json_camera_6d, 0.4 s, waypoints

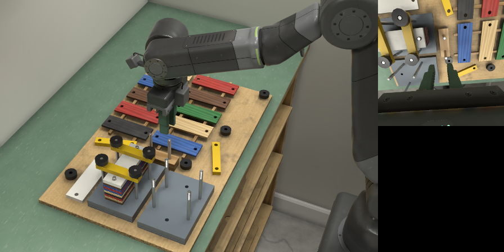R -49 -4 1278, -3 75 66, 41 -60 69, 24. Base. Camera 1008, 3 -75 -66
{"arm": {"position": [-0.049, -0.004, 1.278], "rotation": [-0.912, -0.290, 0.292, 0.410, -0.596, 0.690], "gripper": 0.024}, "base": [0.000, 0.000, 0.000]}

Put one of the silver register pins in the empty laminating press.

{"arm": {"position": [-0.047, 0.024, 1.321], "rotation": [-0.915, -0.284, 0.286, 0.402, -0.599, 0.693], "gripper": 0.024}, "base": [0.000, 0.000, 0.001]}
